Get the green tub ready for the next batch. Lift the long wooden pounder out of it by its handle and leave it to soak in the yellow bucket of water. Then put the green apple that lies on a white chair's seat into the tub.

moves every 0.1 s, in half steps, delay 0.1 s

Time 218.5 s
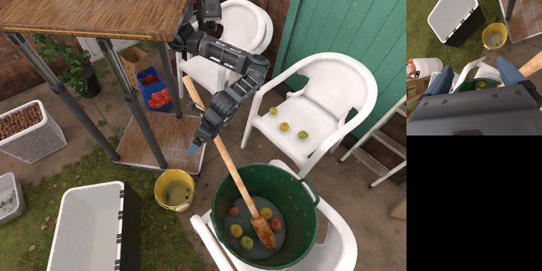C557 R479686364450586492531526591094e542665442

R580500555492514531500
R573512562493514533500
R564524566493514533500
R553536570494514531500
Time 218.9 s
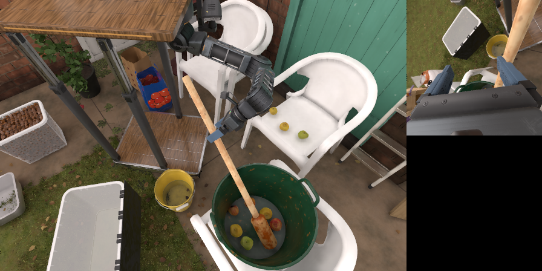C557 R497687377429571493532540586094e549680460

R541542568494512529500
R528544561493510525500
R517536548496508520500
R509526535498506512500
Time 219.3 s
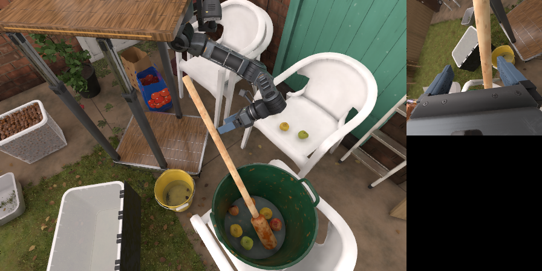C557 R506697391416554496529552580094e549697475

R504514519499504506500
hold
hold
R498498500
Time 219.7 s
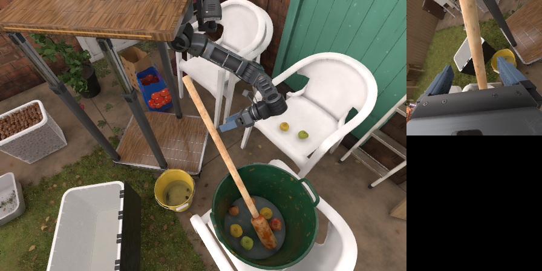C557 R507700394413550497529554579094e547703479

hold
hold
R496496501
R496494501
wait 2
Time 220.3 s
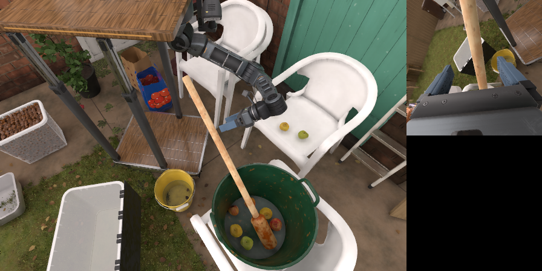C557 R507700394413550498529554579094e547703479

R496498499
R487504501
R476512505
R463520509
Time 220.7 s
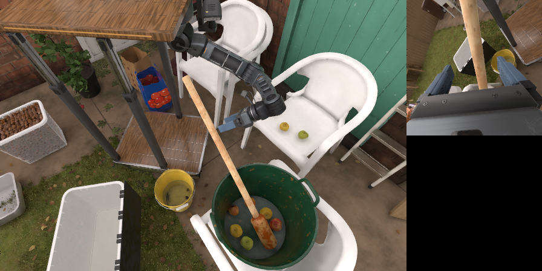C557 R505701394413550498529554579094e547703479

R451524510502500500487
R445526509
R445528507500500500473
R449526502
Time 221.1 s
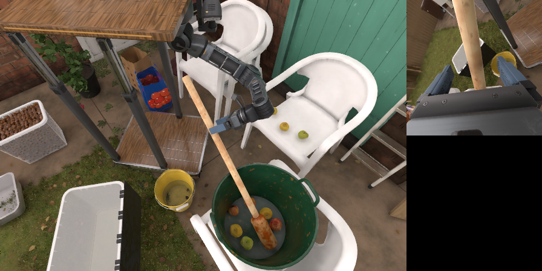C557 R494707396413550498529553580094e544709481

R453524500500500500466
R465516501
R477510501500500498460
R488504500500500498460
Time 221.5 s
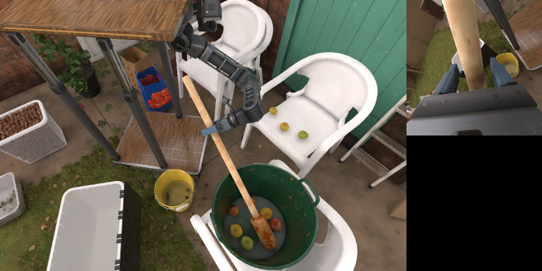C557 R486712396413550498528553580063e540715481

R494500501500500500460
R496498501500500500460
R498498502500500500460
hold
